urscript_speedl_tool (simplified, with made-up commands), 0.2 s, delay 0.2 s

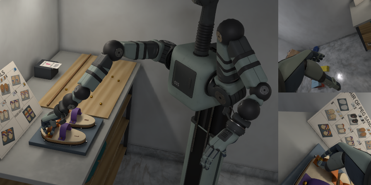R -320 984 1363, 0 100 0, -98 0 20, 3, tips 14 28 104, 14 50 105, 5 38 53, -8 36 47. L 318 755 964, 0 100 1, 83 -1 56, 81, tips 13 10 103, 18 -89 104, 3 -90 105, -11 -90 102. Base. Camera 1051, 4 48 88, 100 -9 0

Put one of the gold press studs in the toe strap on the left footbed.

right: speedl(in_tool([0.000, 0.000, 0.000, 0.00, 0.00, 0.00]), a=5)
right: rq_move(255)
right: set_thumb([0.000, 0.000, 0.000])
right: set_index([0.000, 0.000, 0.000])
right: set_middle([0.000, 0.000, 0.000])
right: set_ring([0.000, 0.000, 0.000])
left: speedl(in_tool([0.000, 0.000, 0.000, 0.00, 0.00, 0.00]), a=5)
left: rq_move(0)
left: set_thumb([0.000, 0.000, 0.000])
left: set_index([0.000, 0.000, 0.000])
left: set_middle([0.000, 0.000, 0.000])
left: set_ring([0.000, 0.000, 0.000])
set_base([0.000, 0.000, 0.00])
